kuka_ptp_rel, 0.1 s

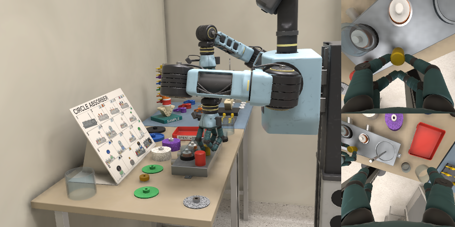R joints 84 75 -55 123 -75 114 -59, 362 -299 262, 1 0 -100, 34 -94 0, 112, tips 19 -66 131, 19 66 131, -19 66 131, -19 -66 131. L joints 95 3 -103 107 -89 78 -19, 314 -65 70, 2 3 -100, -53 -85 -3, 20, tips 19 17 130, 19 -19 131, -19 -5 126, -19 4 126. Torso joints 705. Base. Camera 77 1169 506, 29 -93 -23, -96 -28 -5

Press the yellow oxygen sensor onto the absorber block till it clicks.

L: PTP_REL {A1 -0.12, A2 -0.03, A3 -0.15, A4 -0.06, A5 -0.15, A6 -0.12, A7 0.00}
L: GRIP(5.5)
